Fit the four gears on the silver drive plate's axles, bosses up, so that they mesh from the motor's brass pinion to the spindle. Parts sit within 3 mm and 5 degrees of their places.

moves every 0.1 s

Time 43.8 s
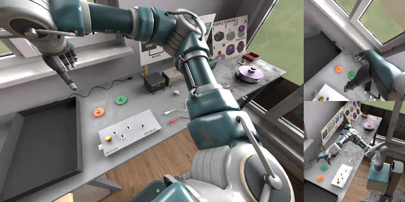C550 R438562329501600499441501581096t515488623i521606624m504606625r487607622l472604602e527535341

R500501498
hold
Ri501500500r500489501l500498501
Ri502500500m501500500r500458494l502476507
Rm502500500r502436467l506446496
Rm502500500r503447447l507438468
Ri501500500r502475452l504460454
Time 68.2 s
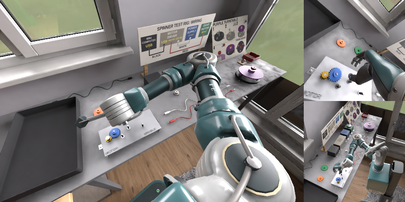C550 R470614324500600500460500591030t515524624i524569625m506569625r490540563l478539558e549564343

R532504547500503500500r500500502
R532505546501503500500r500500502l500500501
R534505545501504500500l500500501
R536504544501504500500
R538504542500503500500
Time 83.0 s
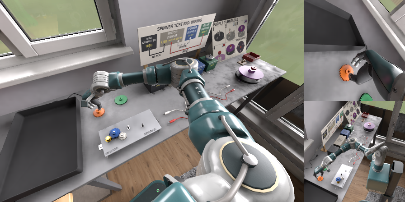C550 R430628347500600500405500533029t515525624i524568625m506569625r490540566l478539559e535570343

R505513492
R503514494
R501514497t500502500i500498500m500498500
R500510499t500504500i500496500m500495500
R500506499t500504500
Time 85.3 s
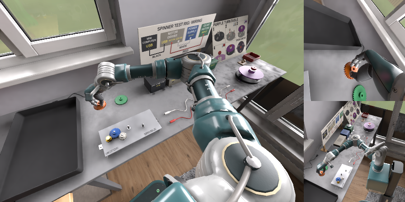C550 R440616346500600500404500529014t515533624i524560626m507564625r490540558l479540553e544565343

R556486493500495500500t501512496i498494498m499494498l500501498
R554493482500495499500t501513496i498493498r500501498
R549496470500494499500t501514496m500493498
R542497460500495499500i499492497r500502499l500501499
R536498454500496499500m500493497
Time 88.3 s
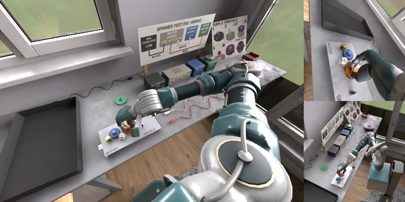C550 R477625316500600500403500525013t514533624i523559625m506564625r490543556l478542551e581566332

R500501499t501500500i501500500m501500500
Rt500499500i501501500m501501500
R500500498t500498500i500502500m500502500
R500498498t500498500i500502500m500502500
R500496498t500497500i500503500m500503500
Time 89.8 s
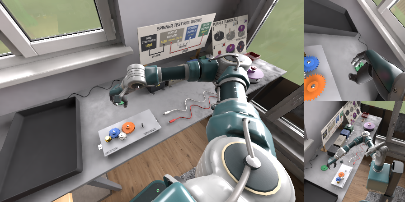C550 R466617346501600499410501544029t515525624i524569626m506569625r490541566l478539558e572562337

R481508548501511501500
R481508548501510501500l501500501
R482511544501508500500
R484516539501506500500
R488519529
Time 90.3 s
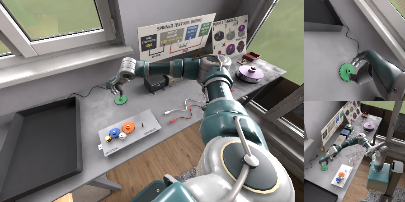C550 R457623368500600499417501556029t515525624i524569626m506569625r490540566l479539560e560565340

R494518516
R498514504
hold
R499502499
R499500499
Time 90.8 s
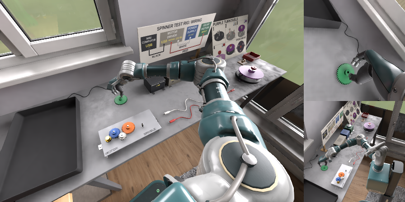C550 R456627371500600500417500556029t515525624i524569626m506569625r490540566l479539560e557567341

hold
hold
R502502496
R504504493
R504509492
R504513493
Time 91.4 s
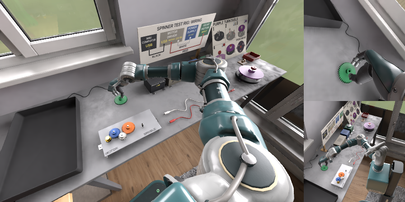C550 R457629370500600500417500556029t515525624i524569626m506569625r490540566l479539560e558568341

R502515495
R501513498t500503500i500496500m500497500
R499509499t500505500i500494500m500495500
R500505499i500494500m500495500
Rt500505500i500494500m500495500
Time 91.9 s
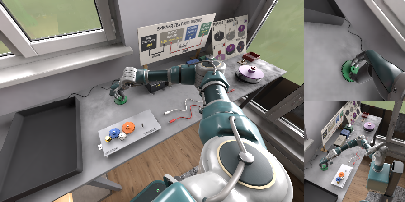C550 R457634369500600500417500556021t515528624i524564626m506565625r490540566l479539560e558570340

Rt500505500i500494500m500495500
Ri500494500m500499500
Rt500505500i500499500
Rt501505499i499497499m500497499
Rt501510497i499494498m500494498r500501498l500500498
Rt502514495i498491497m499492497r500500497
Rt501514495i499491497l501500497
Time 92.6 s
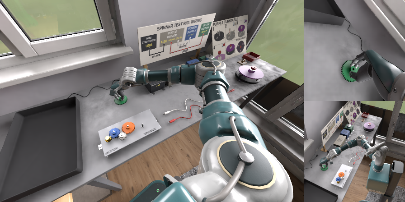C550 R457634369500600500417500556014t515532624i524560626m506562625r490540564l479540558e558570340

Rt501515495i498490497m499492497r500500497
Rr500500497l501500498
Rl500500498
R501498499r500500497l500500498
R501491499
R501476497r500500497l500500498
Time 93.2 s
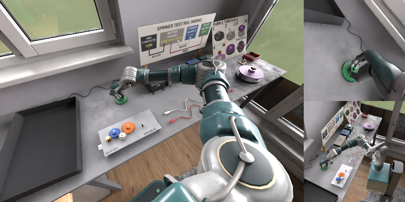C550 R458633369500600500417500556014t514531624i524559626m506561625r491540560l479540554e559569340

R503460494500498500500e509480500
R511456484500496500500i499491497r499501498l500501498e519477497
R523464471500494500500
R532476461500493499500
R536483458500494499500r500501499l500501499
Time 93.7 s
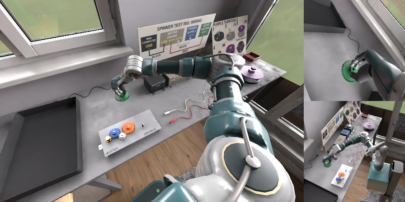C550 R466615359500600500413500550013t514532624i524559626m506561625r490541557l479541552e570562337

R530489463500495500500
R522494473500497500500
R511497484r500502499
R504499492499499499500
hold
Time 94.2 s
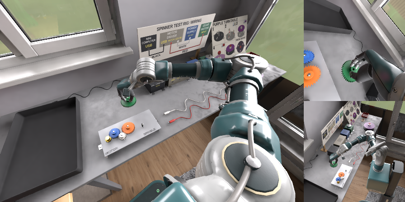C550 R475612348500600500411500546013t514532624i524559626m506561625r490543556l478541551e580560332

R500501499
hold
B499500500
B490501498
B475503494
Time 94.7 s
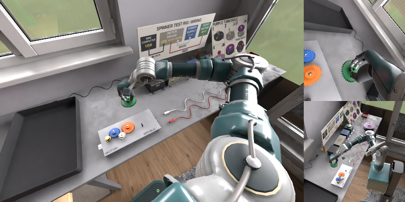C550 R476612348501600499411501545013t515532624i524559626m506561625r490543556l478541551e580560332

R501499497 B460506491
B453507489
B457506491
B471504494
R497504503500500500500
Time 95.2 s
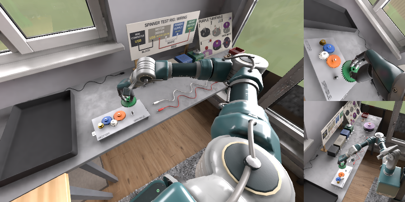C549 R475611349500600500411500545013t515532624i524559626m506561625r490543556l478541551e578560335

hold
hold
hold
hold
hold
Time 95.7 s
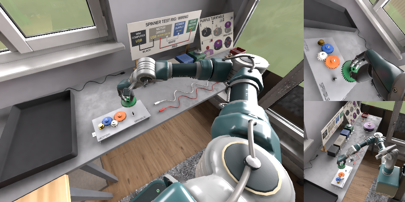C550 R475612348500600500411500545013t515532624i524559626m506561625r490543556l478541551e580560332

Rt502515496i497491497m501493498
hold
hold
R500500498
R500500498
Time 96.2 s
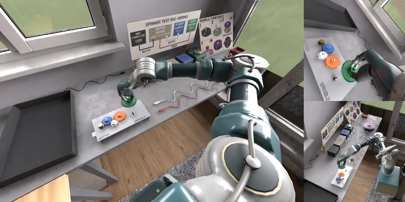C550 R475612348500600500411500545014t514531625i523559626m507561626r490543556l478541551e580560332

R502501494
R504501489500501500500
R509503478500503500500
R514504470500505500500
R513510472500504500500
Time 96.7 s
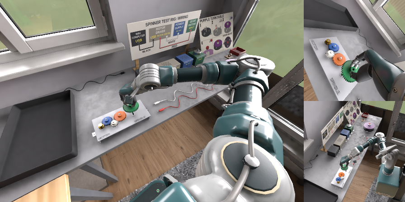C550 R480613339500600500413500549014t514531625i523559626m507561626r490543556l478541551e584561330

R508516482
R502518492
R500515497
R499511499
R500510499
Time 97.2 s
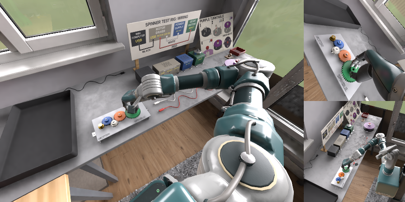C550 R481620337500600500413500550014t514531625i523559626m507561626r490543556l478541551e585563329

R500510498
R500511498
R500510498
R500509498
R500506498
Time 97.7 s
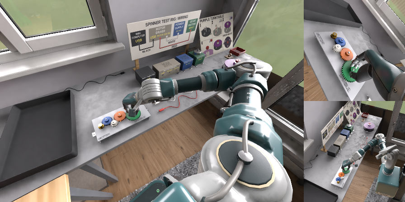C550 R481624337500600500413500550014t514531625i523559626m507561626r490543556l478541551e585564329

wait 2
Rt503513496i499492497m499494497
R500500499t501506499i500497499m500497499
Rt500499500i500501500m500501500
R500498499
R500496498t500498500i499502500m500502500
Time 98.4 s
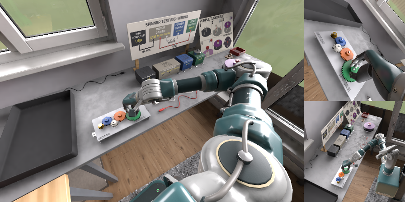C550 R481624337500600500413500550017t514530625i524560626m507563626r490543556l478541551e585564329

R500493498t500498500i499502500m500502500
R500487498t500496500i499505500m500504500
R500478499t501494500i500509499m500507499r500499502l500499504
R499465499t501496499i501507499m500505499r500498506l500499503
R499456499m500502499r500498505l501498506
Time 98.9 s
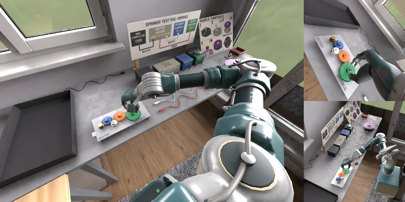C550 R481615337500600500413500550030t515524625i523568625m507570625r490542558l478541554e585562329

R499451498t500501500i501501500r500497504l501499504
R500454498t500501500r500498503l501499504e501484501
R500465498r500499503l500500502e499487502
R500478498i500499500l500500502e499492500
R499491499e500497500
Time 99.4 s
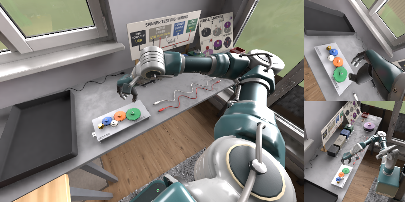C550 R481596337500600500413500550029t515525624i524569625m507569625r490539564l479539559e585556329

R499497499r500501501e500498500
Rr500501501e501497499
Rr500501501
Rr500500501
hold
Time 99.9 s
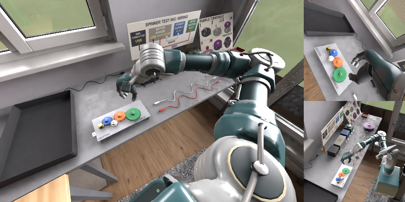C550 R481595337500600500413500550029t515525624i524569625m507569625r490540565l479539560e585555329

hold
hold
hold
hold
hold
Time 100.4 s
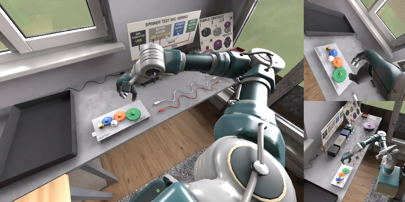C550 R481595337500600500413500550029t515525624i524569625m507569625r490540566l479539560e585555329

hold
hold
hold
hold
hold
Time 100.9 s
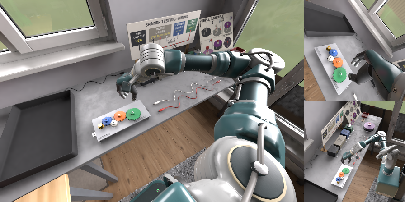C550 R481595337500600500413500550029t515525624i524569625m507569625r490540566l479539560e585555329

done
